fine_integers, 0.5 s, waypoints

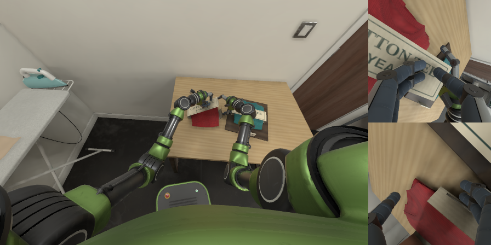R 631 -364 53, 53 18 -83, -78 -27 -56, 99, tips 0 -59 145, 12 58 147, -12 58 147. L 616 -252 139, 31 -64 -71, 31 -64 71, 12, tips 0 15 145, 12 -14 147, -12 -14 147. Base. Camera 101 -12 766, 51 -8 -85, -15 -99 0
63118,-36383,5269,-21331,15210,-4605,9940,0,-5884,14535,1151,5761,14651,-1151,5770,14668,61635,-25176,13859,23090,5246,2184,1177,0,1475,14532,1151,-1412,14654,-1152,-1413,14687,0,0,0

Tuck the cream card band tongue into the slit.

63202,-35720,5825,-21329,15208,-4609,9989,0,-5915,14529,1152,5802,14645,-1151,5802,14663,61182,-27797,9464,23725,5393,2027,1189,0,1489,14595,1151,-1436,14664,-1152,-1408,14692,-2,-1,1
